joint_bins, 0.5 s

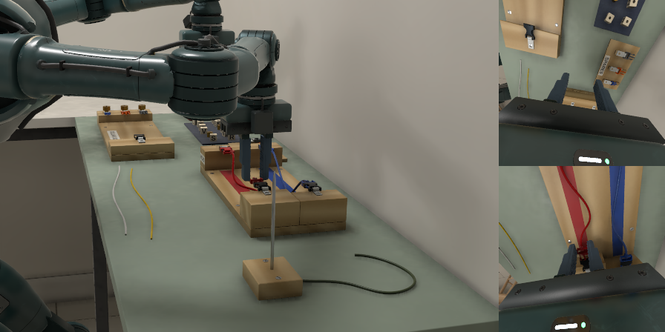R joints 87 32 -87 97 -92 91 -26, 471 -117 871, 0 0 -100, 100 0 0, 21. L joints 100 52 -90 97 97 -97 135, 474 263 953, 0 0 -100, 100 -1 0, 47. Torso joints 309. Base. Camera 120 -1278 1222, 27 92 -27, 96 -28 2

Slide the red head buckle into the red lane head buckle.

128 138 129 132 128 128 123 0 128 128 128 128 128 128 128 109 128 128 128 128
